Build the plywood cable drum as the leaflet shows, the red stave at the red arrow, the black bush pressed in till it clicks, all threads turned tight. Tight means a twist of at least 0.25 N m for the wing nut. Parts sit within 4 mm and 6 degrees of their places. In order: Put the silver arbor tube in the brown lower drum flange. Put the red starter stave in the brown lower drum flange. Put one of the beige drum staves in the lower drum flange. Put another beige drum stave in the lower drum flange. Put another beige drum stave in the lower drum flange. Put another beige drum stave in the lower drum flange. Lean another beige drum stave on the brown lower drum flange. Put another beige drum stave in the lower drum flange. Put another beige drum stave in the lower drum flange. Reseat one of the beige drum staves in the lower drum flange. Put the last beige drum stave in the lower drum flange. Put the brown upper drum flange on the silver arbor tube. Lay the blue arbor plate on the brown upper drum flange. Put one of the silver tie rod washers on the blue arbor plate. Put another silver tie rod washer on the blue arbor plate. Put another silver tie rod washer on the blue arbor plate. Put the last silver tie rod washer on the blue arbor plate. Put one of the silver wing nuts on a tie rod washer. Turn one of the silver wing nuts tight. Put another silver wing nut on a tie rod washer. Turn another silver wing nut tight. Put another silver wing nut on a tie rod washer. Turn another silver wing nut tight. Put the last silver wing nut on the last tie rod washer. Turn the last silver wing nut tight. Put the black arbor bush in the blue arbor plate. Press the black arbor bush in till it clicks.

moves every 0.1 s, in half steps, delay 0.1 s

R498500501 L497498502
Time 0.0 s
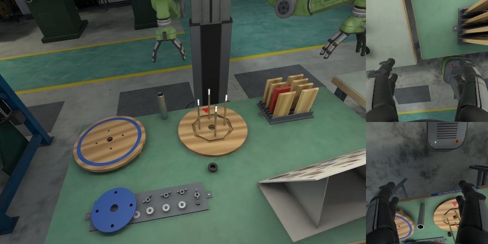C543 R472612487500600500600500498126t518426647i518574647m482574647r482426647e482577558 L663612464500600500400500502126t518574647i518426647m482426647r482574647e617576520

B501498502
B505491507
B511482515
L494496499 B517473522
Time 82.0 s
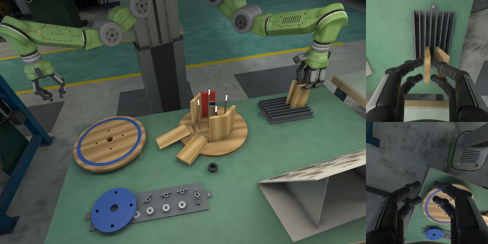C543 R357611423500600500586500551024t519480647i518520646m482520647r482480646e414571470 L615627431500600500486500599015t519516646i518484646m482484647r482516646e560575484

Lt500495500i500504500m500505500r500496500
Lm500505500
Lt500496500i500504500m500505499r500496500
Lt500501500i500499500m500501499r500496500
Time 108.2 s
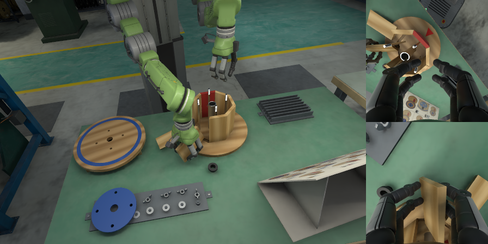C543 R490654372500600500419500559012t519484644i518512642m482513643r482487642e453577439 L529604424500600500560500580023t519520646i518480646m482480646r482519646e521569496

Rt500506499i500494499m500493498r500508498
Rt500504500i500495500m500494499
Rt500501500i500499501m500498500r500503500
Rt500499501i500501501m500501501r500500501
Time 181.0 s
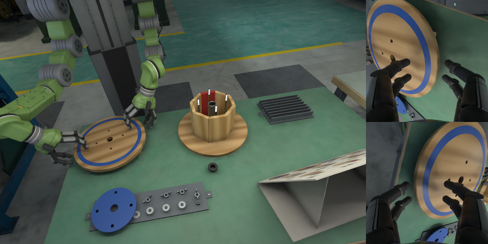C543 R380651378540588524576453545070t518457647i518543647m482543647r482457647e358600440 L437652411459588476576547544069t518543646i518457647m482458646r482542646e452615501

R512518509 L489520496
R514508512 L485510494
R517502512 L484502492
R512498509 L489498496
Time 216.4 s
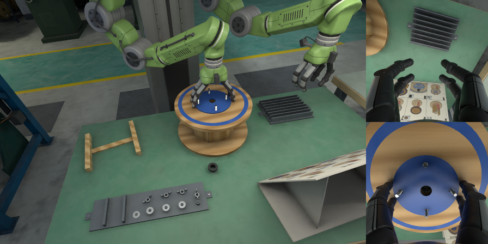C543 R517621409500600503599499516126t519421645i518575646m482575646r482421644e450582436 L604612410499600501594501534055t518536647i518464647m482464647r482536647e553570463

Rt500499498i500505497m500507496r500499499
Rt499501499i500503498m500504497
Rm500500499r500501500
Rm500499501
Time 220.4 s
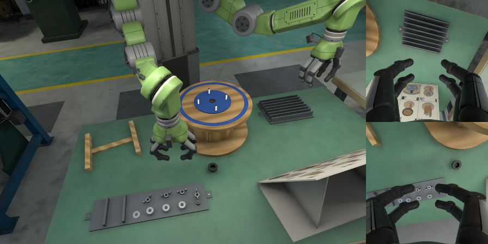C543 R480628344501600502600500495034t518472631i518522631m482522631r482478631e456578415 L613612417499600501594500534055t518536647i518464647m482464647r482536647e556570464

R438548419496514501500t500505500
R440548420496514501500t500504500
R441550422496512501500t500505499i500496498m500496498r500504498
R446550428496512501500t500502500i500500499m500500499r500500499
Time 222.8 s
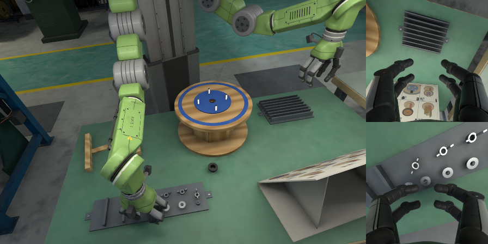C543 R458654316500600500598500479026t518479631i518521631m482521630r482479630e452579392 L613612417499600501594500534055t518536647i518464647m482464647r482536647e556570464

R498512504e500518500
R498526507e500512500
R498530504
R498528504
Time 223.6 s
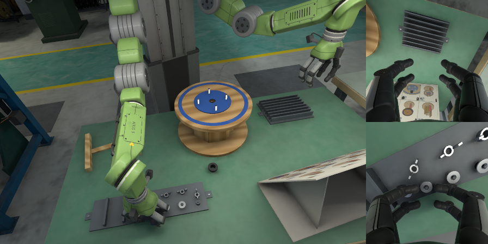C543 R458661316500600500598500479026t518479631i518521631m482521630r482479630e452582392 L613612417499600501594500534055t518536647i518464647m482464647r482536647e556571464

Rt500505500i500495500m500495500r500505500
Ri500495500
Rt500503500i500496500m500495500r500505500
Rt500500499i500497499m500498499r500503499
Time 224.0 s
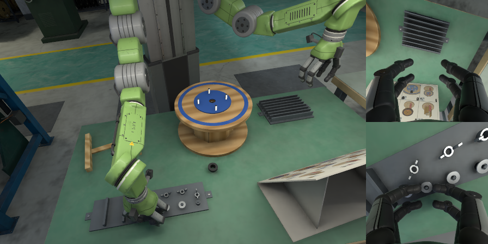C543 R458661316500600500598500479017t518484631i518516631m482517630r482483630e452582392 L613612417499600501594500534055t518536647i518464647m482464647r482536647e556571464

Rt500501499i500495498m500496498r500505498
R498496501t500502498i500495497m500496498
R498480501t500504498i500494497m500495498r500505498
R501462504t500506498i500493497m500495498r500505498
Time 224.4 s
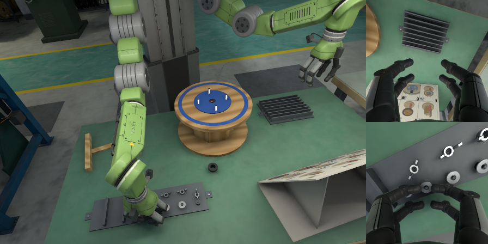C543 R458660316500600500598500479016t518483630i518515630m482512629r482488629e452582392 L613612417499600501594500534055t518536647i518464647m482464647r482536647e556571464

R510444513i500491496m500495498r500505498
R521436527t500507497i500490496m500495499r500504499
R537432549t500508496i500489495m500496499r500504499
R555434569t500507496m500498499r500502499
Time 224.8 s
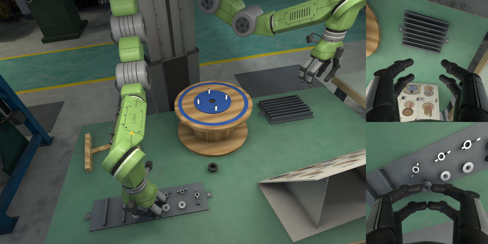C543 R461649320500600499598500479015t518484631i518515631m482507627r482493627e453582399 L613612417499600501594500534055t518536647i518464647m482464647r482536647e556570464

R564438582t500506497i500492497m500501501r500499501
R568442586t500505497i500494497m500503501r500497501
R569444591t500504498i500495498m500503502r500497502
R567446592t500503498i500496499m500503502r500497502
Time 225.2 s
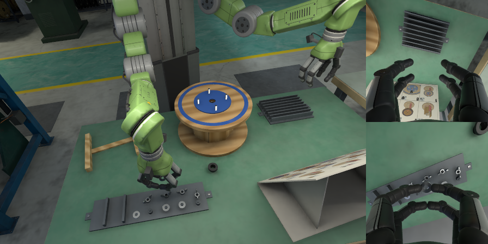C543 R474636336500600499598500479015t518484631i518515631m482508628r482492628e455584413 L613612417499600501594500534055t518536647i518464647m482464647r482536647e556570464

R562450599m500503501r500497501
R557456605t500502498i500497499m500503501r500497501
R553462610
R550466613t500502499
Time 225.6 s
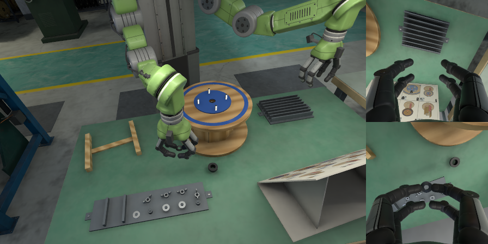C543 R487625357500600499598500479015t518484631i518515632m482512629r482488630e454583427 L613612417499600501594500534055t518536647i518464647m482464647r482536647e556570464

R550470615i500497498e478482554 Le502502499
R549472614r500499500
R550474615
R550478615t500502499i500498499
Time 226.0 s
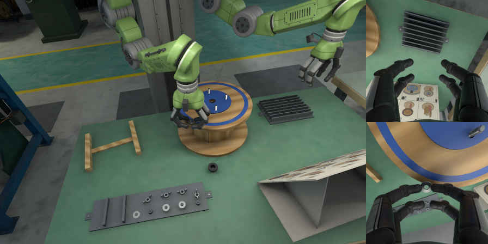C543 R498619380500600499598500479015t518484631i518515631m482512630r482487630e449580437 L613612417499600501594501534055t518536647i518464647m482464647r482536647e556571464

R547480612m500501500
R543486606
R537494592
R530498580i500497498m500499500r500501500
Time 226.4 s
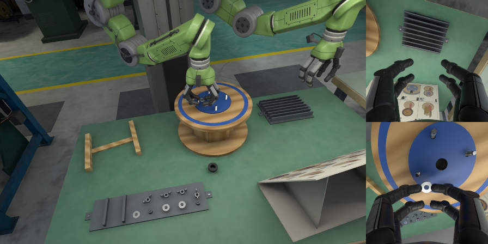C543 R508615402500600499598500479015t518484631i518515631m482513630r482487630e445579439 L613612417499600501594500534055t518536647i518464647m482464647r482536647e556571464

R524502562i500496498
R515502544
R508500527
R502500513
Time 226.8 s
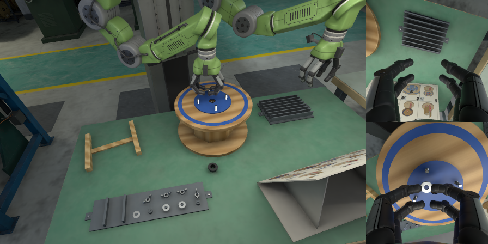C543 R513615414500600499598500479015t518484631i518515631m482512630r482488630e445580438 L613612417499600501594500534055t518536647i518464647m482464647r482536647e556571464

R499500506i500497499
Rm500501500
Rr500499500
hold
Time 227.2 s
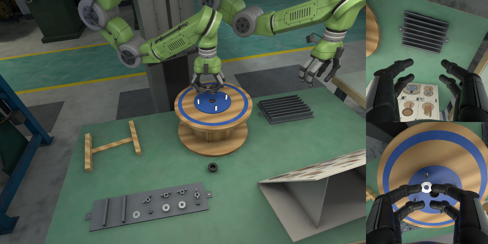C543 R513615415500600500598500479015t518484631i518515631m482513630r482488630e445580438 L613612417499600501594501534055t518536647i518464647m482464647r482536647e556571464

hold
hold
Rm500499500r500501500
Ri500496498
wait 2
Ri500497498
Rm500501500r500499500
hold
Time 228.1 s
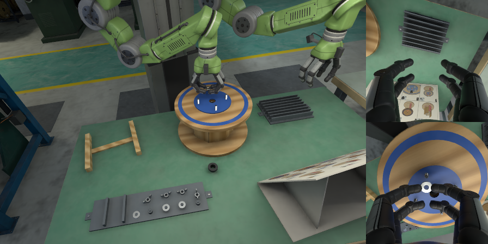C543 R513615415500600500598500479015t518484631i518515631m482512630r482488630e445580438 L613612417499600501594501534055t518536647i518464647m482464647r482536647e556571464

Ri500497499
hold
Ri500496499m500499500r500501500
Ri500496498
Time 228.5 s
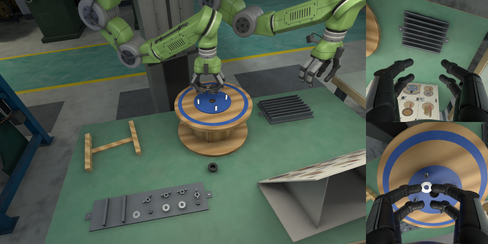C543 R513615415500600500598500479015t518484631i518515631m482513630r482487630e445580438 L613612417499600501594501534055t518536647i518464647m482464647r482536647e556571464

R498500504
R500506513
R503510523i500497498
R503514523m500501500r500499500
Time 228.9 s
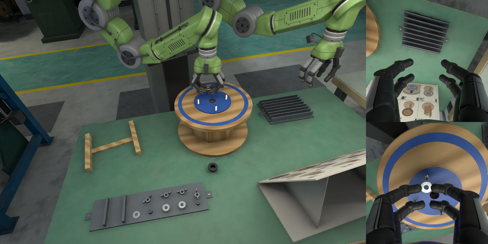C543 R514617417500600500598500479015t518484631i518515631m482512630r482488630e445582438 L613612417499600501594500534055t518536647i518464647m482464647r482536647e556571464

R501514514i500497499
R498516507
R498514504
R498510501
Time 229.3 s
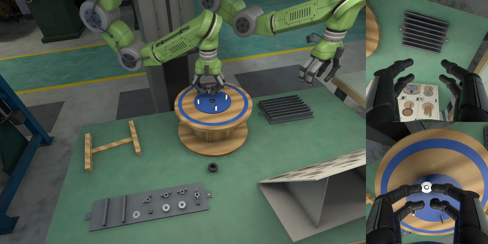C543 R514620419500600500598500479015t518484631i518515631m482513630r482487630e444584438 L613612417499600501594501534055t518536647i518464647m482464647r482536647e556571464

Ri500496498m500499500r500501500
hold
R497498502
R497500502i500497498
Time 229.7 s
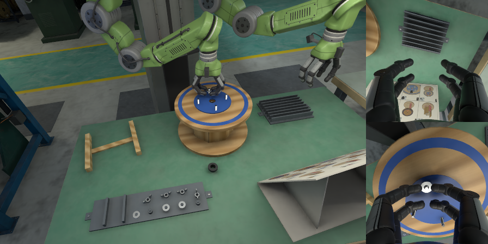C543 R514620419500600500598500479015t518484631i518515631m482512630r482488630e444585438 L613612417499600501594501534055t518536647i518464647m482464647r482536647e556571464

R498506501m500501500r500499500
R498512501
R498516501i500497499
R498514501
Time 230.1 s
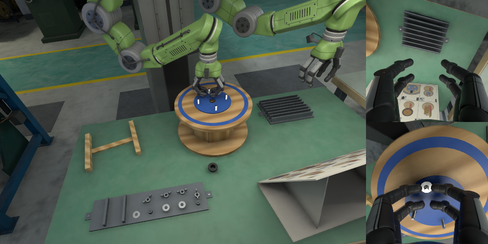C543 R514623419500600500598500479015t518484631i518515631m482513630r482487630e444586438 L613612417499600501594501534055t518536647i518464647m482464647r482536647e556571464

R498510501i500496498m500499500r500501500
hold
R497502502t500503499i500495498m500498499r500502499
Rt500504499i500494498m500497499r500503499
Rt500503499i500495498m500498499r500502499
Rt500501499i500498499m500501500r500499500
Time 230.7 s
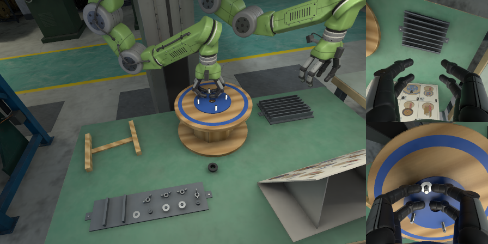C543 R514624419500600500598500479016t518484631i518515631m482511629r482490629e444587438 L613612417499600501594501534055t518536647i518464647m482464647r482536647e556571464

Rt500499500i500501500m500502501r500498501
Rt500498500m500503501r500497501
Rt500497500i500503500m500504500r500496500
Rt500496500i500504500m500504500r500496500
Rt500494501i500506501m500507500r500493500
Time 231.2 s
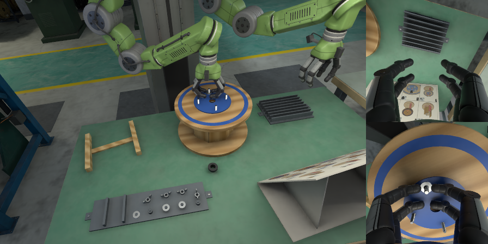C543 R514624419500600500598500479019t518481630i518517630m482515629r482486629e444587438 L613612417499600501594501534055t518536647i518464647m482464647r482536647e556571464

Ri500506501m500506501r500494501
Rt500496501i500505501
Ri500504501
R497498500i500503501r500498501
R497482500
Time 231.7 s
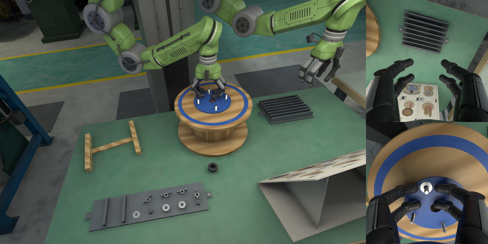C543 R514624419500600500598500479029t518477630i518522630m482520630r482480630e444587438 L613612417499600501594501534055t518536647i518464647m482464647r482536647e556571464

R497462500t500500501
R495450494t500503500i500499500
R490452483i500498500
R480468457
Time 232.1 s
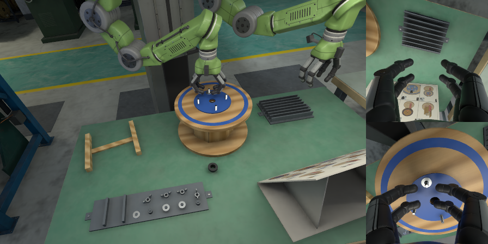C543 R513616418500600500598500479029t518478631i518523631m482520630r482479631e444580438 L613612417499600501594501534055t518536647i518464647m482464647r482536647e556571464

R469488433
R460504407
R454514389
R451522382
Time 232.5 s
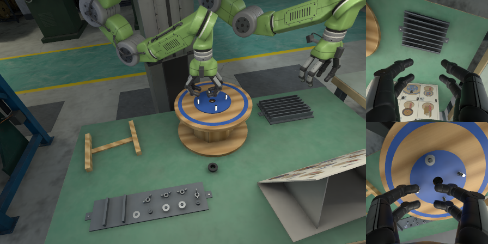C543 R507614402501600501598500479027t518479631i518521631m482520630r482479631e446579439 L613612417499600501594501534055t518536647i518464647m482464647r482536647e556571464

R449526380
R449528380
R449532380
R449538383
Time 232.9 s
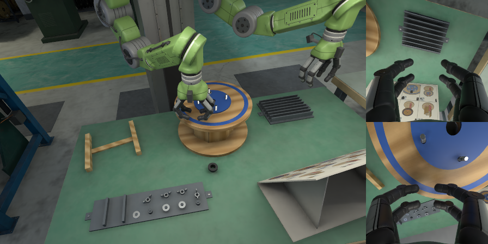C543 R497620377501600501598500479027t518479631i518521631m482520630r482479631e452581433 L613612417499600501594501534055t518536647i518464647m482464647r482536647e556571464

R449542383
R450546385
R451548386
R453550388
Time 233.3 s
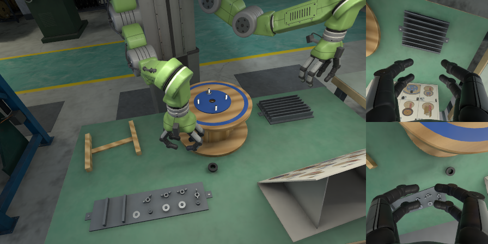C543 R486629353500600502598500479026t518479631i518521631m482520630r482479631e456584419 L613612417499600501594500534055t518536647i518464647m482464647r482536647e556571464

R453550388
R453552392
R456554398
R463554418
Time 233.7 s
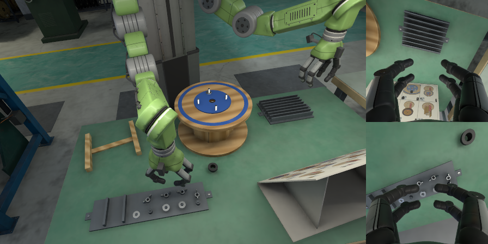C543 R476641330500600502598500479026t518479631i518521631m482520630r482479631e457583401 L613612417499600501594500534055t518536647i518464647m482464647r482536647e556571464

R472554436
R485550464
R494540485
R499526498
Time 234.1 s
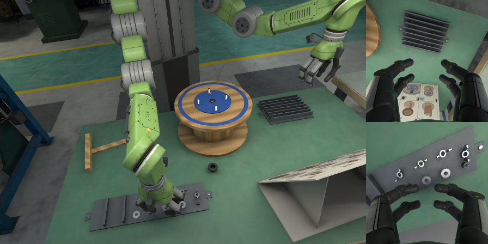C543 R471652318500600502598500479026t518479631i518521631m482520630r482479631e457581393 L613612417499600501594500534055t518536647i518464647m482464647r482536647e556571464

R501512502
R501504502
hold
hold
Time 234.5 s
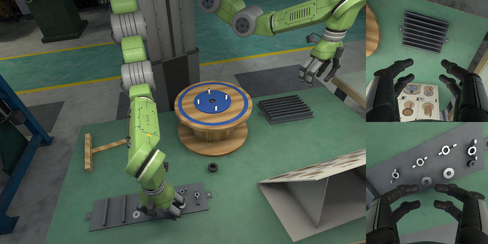C543 R471654318500600500598500479026t518479631i518521631m482520630r482479631e457582393 L613612417499600501594500534055t518536647i518464647m482464647r482536647e556571464

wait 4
R500498503
hold
R501498502
hold
hold
